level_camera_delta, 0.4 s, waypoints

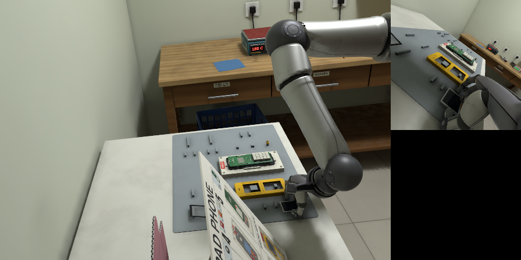R 166 595 638, -29 96 -2, -7 0 100, 25, tips 14 13 91, 14 65 91, 5 37 62, -8 34 55. Base. Camera 1418, -5 50 87, 100 9 0

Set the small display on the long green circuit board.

R500500500500500500492t500504500i500493501m500500499r500500499 B500500500
